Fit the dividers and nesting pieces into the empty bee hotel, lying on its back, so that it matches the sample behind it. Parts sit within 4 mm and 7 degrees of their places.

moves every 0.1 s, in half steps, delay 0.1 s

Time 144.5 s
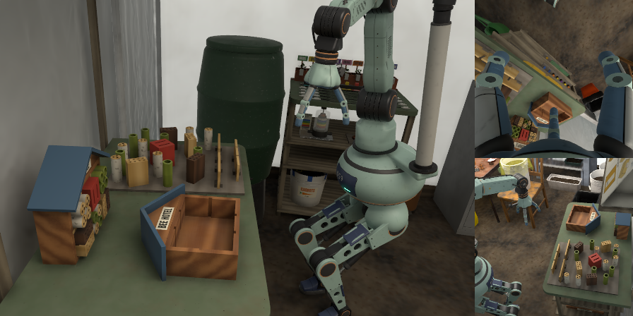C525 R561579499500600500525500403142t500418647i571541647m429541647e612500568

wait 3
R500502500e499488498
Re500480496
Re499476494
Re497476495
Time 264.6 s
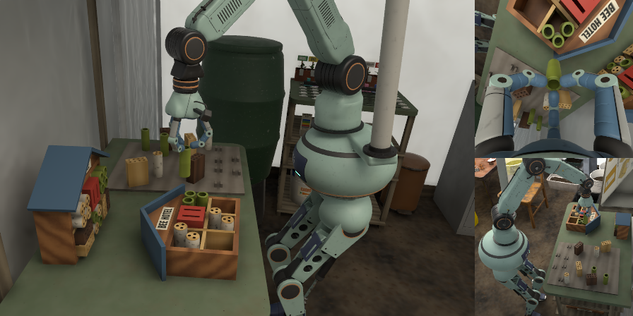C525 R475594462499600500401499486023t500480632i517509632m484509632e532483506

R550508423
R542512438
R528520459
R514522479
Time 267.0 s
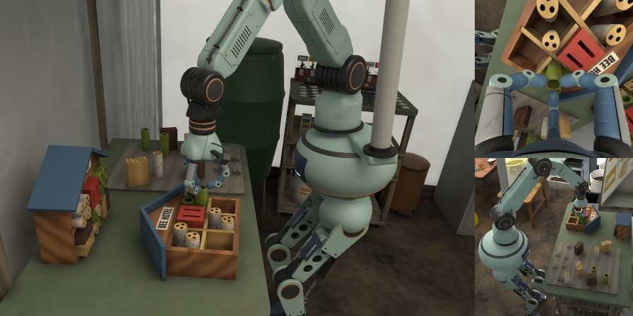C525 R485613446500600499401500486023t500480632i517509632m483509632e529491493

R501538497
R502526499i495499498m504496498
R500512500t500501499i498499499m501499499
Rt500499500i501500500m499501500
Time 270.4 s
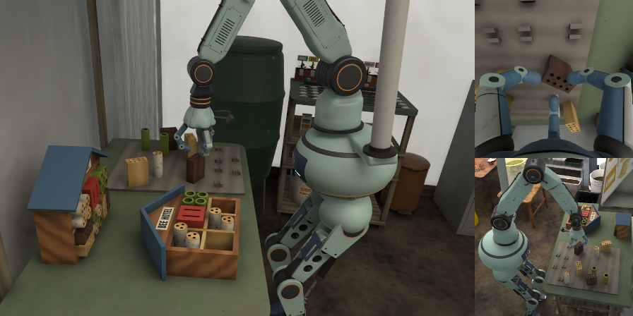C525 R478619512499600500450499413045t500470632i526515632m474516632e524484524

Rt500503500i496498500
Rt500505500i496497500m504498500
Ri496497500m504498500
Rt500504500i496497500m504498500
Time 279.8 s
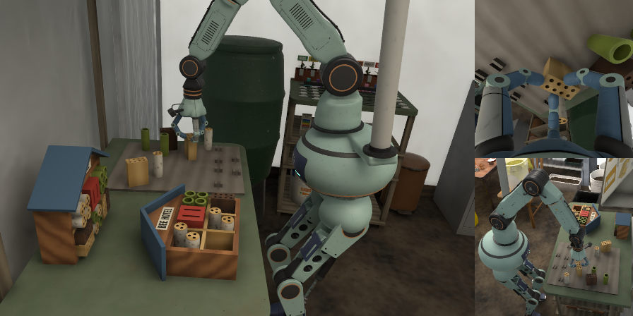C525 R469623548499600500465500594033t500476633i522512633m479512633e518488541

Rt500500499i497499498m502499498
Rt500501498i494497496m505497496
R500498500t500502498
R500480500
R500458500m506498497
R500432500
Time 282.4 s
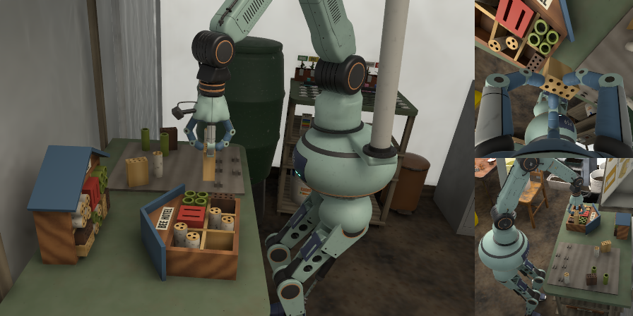C525 R489595460500600500491500600032t500476632i521511632m479511633e539477507

R525500395498510501500
R524500398499510498500m509498495
R525500395499508498500
R524502393498508501500
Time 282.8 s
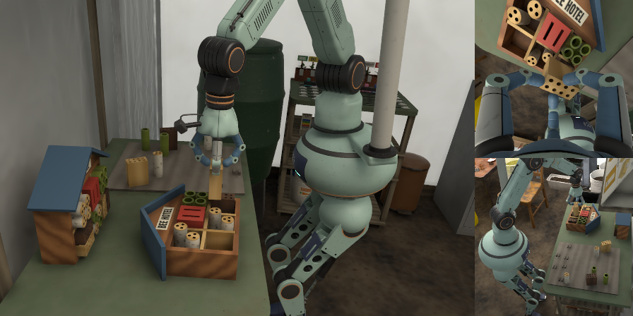C525 R495595437500600500499500600032t500476632i521511633m479511633e539483496

R523502401498506501500i491497495
R521504413497506499500
R517508428
R511514452
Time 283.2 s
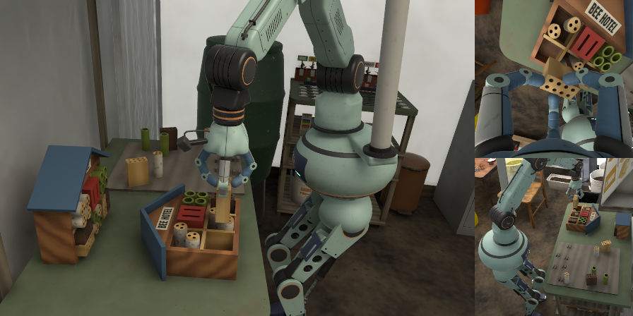C525 R500596416500600500503500600032t500476632i522511633m479512632e539491483

R506518472500500500500
R503516487
R501514497
R498506501498500501500
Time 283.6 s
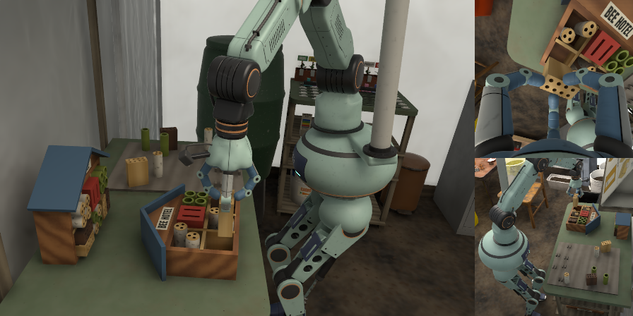C525 R501599411500600500504500600032t500476632i522511633m479512632e539496478

R498502501
hold
hold
R501508502501502502500
R501520502502504504500
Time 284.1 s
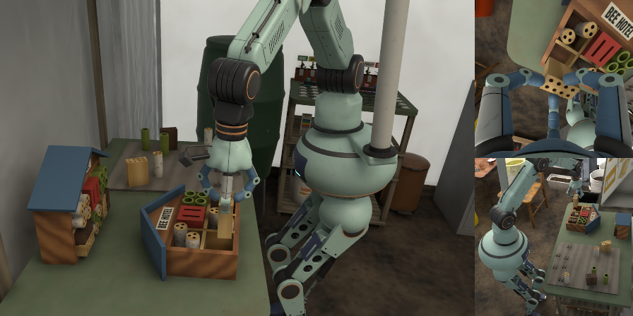C525 R501600411499600499504501600032t500476632i522511633m479512632e539496478

R500530500
R500534500t500502500
R500526500i490497495
R500516500
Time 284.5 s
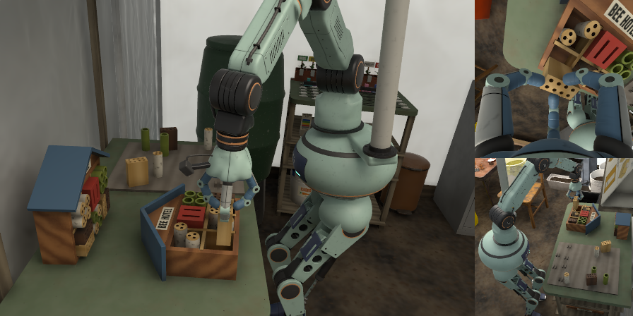C525 R501605411498600500505500600032t500476632i522511633m479512632e538498476

R501514502
R501514502
hold
hold
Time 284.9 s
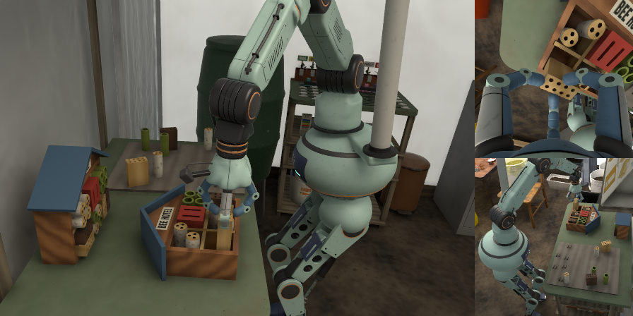C525 R501609411498600500505500600032t500476632i522511633m479512632e538500475

Ri490498495
hold
R500502500
R500518500
R502536499t500502499m509497495
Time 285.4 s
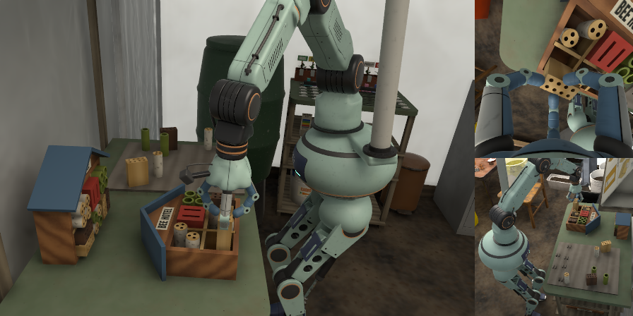C525 R501609411498600500505500600032t500476632i521512633m479512632e538500475

R504548500
R504550500
R504540500
R503528501i492498496m507498496
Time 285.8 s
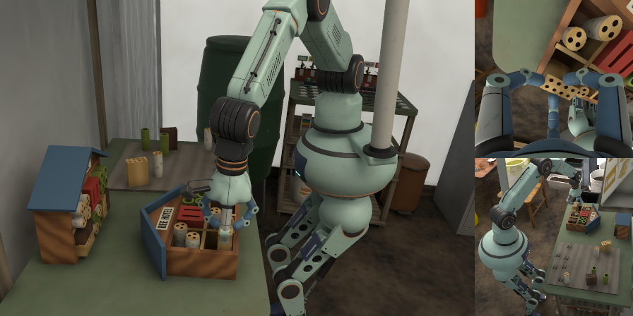C525 R501618411498600500505500600032t500476632i521512633m479511632e536504472

R500514500t500501500i497499499m502499499
Rt500499500i501501500m499501500
Rt500496500i503502500m497502500
hold
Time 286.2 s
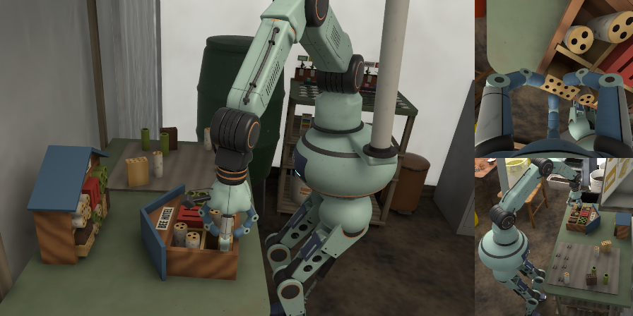C525 R502622411498600500505500600032t500476632i521512633m479512633e536506471

hold
hold
hold
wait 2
R500478504502502499500t500497500i502502500m498502500
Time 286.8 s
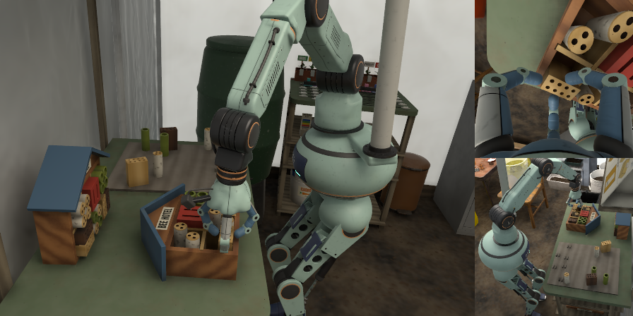C525 R502622411498600500505500600039t500472632i524514633m476513632e536506471

R497456513502504499500
R486452539500508500500i502501500
R474462567500514500500
R466474587500518500500
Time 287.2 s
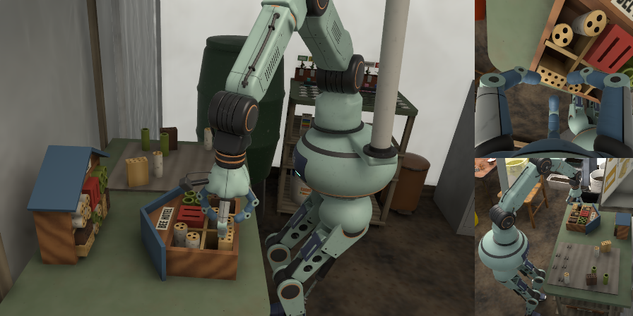C525 R500614417498600500510500599044t500470632i526515633m474515633e536501475

R464490597500518500500
R462498601500518500500
R461498603500520500500
R461498603500522500500
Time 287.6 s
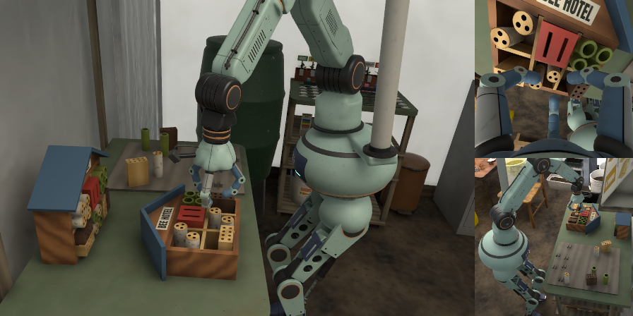C525 R492612438498600500524501597044t500469632i526515633m474515633e533492487

R461500603502522499500
R461500603502522499500
R460500601500524500500
R460500601501524502500
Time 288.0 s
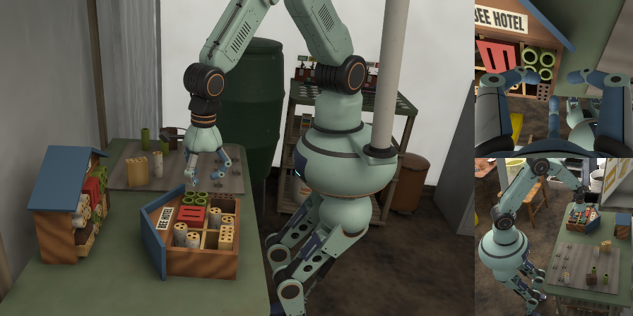C525 R483612461499600500540501592044t500469632i526515633m474515633e530487499

R462500601503524501500
R462500601502524499500
R463500600500524500500
R462498601500526500500
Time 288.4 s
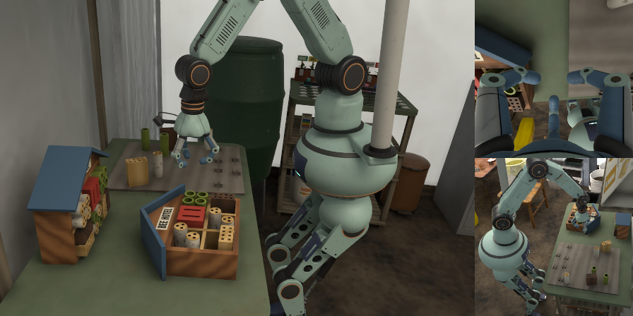C525 R475612483499600500556501583044t500469632i526515633m474515633e527485510

R461498603500526500500
R461500603502524499500
R462500601503524501500
R462500601501524502500
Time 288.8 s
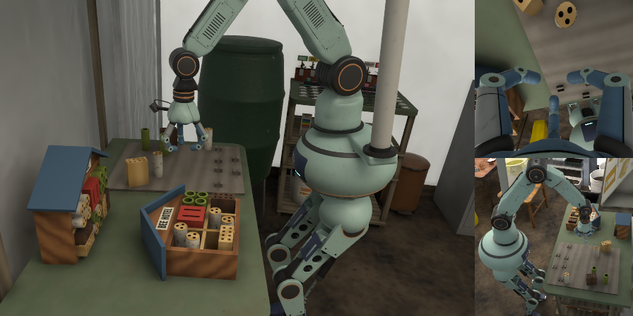C525 R466612505499600500571501571044t500469632i526515633m474515633e523485520

R461500603500524500500
R461500603502524499500
R459500604503524501500
R462500601501522502500
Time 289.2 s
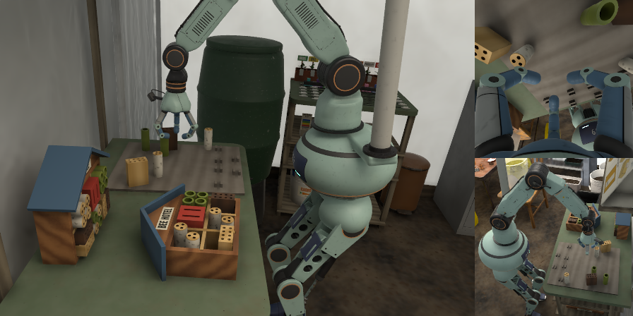C525 R458612528499600500583500557044t500469632i526515633m474515633e520487530

R461500599500520500500
R462502601500518500500
R462504601501518502500
R466510587503518501500
